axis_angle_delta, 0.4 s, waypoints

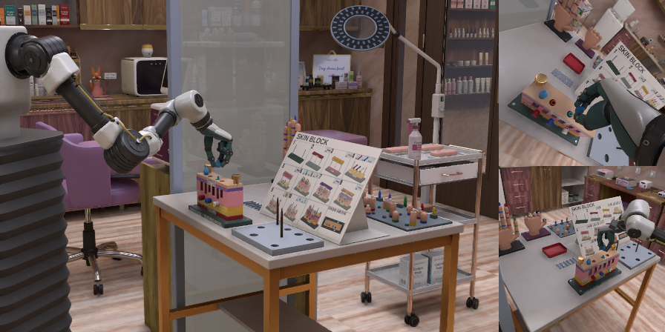R 472 -462 184, 0 0 -100, 85 -53 0, 10, tips 15 33 124, 24 56 125, 6 59 126, -10 43 56, -22 41 51. Base. Camera -1438 -1453 588, 89 41 -19, 42 -91 0

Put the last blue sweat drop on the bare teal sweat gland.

position: 0.0 0.0 -1.4; rotation: -0.20 -0.06 -0.98 0.6; gripper: 0.0; thumb: 0.1 1.1 -0.3; index: -0.1 -0.5 -0.2; middle: 0.0 -0.7 -0.4; ring: 0.0 0.0 0.0; little: 0.1 -0.1 0.1
base: 0.0 0.0 0.1
